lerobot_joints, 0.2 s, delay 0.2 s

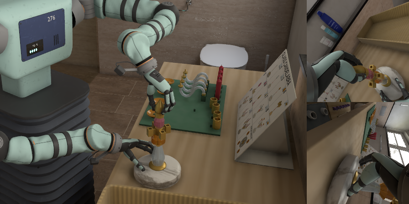R joints 40 29 -68 94 4 -27 -4, 468 34 37, 80 14 -59, -11 99 8, 79, tips 3 -6 103, 13 87 104, 3 85 105. L joints 84 38 -72 105 84 -107 123, 505 37 241, -1 0 -100, -100 -9 1, 20, tips 14 -23 104, 21 -55 105, 6 -56 105. Torso joints 291. Base. Camera 1036 -834 818, -47 74 -48, 84 55 2
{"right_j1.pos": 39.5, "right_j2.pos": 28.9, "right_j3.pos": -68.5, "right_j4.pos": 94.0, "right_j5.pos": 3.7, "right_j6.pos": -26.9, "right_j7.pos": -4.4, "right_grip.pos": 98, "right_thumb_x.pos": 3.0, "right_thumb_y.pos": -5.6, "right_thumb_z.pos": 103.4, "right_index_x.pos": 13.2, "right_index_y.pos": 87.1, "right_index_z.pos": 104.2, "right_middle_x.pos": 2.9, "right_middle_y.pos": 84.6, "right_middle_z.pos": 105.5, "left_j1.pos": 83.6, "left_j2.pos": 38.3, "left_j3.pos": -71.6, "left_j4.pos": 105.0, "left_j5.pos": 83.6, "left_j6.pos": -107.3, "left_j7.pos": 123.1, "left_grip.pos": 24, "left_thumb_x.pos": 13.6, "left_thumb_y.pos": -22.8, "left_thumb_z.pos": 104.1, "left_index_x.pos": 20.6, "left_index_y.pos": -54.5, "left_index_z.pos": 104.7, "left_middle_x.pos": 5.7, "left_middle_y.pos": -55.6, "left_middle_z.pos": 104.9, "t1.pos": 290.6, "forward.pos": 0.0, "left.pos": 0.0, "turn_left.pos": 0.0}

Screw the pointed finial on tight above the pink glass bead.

{"right_j1.pos": 39.6, "right_j2.pos": 28.7, "right_j3.pos": -68.8, "right_j4.pos": 92.8, "right_j5.pos": 3.7, "right_j6.pos": -26.2, "right_j7.pos": -4.5, "right_grip.pos": 97, "right_thumb_x.pos": 12.5, "right_thumb_y.pos": -6.2, "right_thumb_z.pos": 104.5, "right_index_x.pos": 17.8, "right_index_y.pos": 85.5, "right_index_z.pos": 105.1, "right_middle_x.pos": 3.1, "right_middle_y.pos": 84.4, "right_middle_z.pos": 105.4, "left_j1.pos": 75.1, "left_j2.pos": 45.0, "left_j3.pos": -62.8, "left_j4.pos": 106.1, "left_j5.pos": 79.8, "left_j6.pos": -80.9, "left_j7.pos": 70.2, "left_grip.pos": 6, "left_thumb_x.pos": 14.3, "left_thumb_y.pos": -39.4, "left_thumb_z.pos": 99.2, "left_index_x.pos": 19.2, "left_index_y.pos": -46.5, "left_index_z.pos": 102.3, "left_middle_x.pos": 5.4, "left_middle_y.pos": -46.3, "left_middle_z.pos": 101.3, "t1.pos": 290.3, "forward.pos": 0.1, "left.pos": -0.1, "turn_left.pos": 0.0}
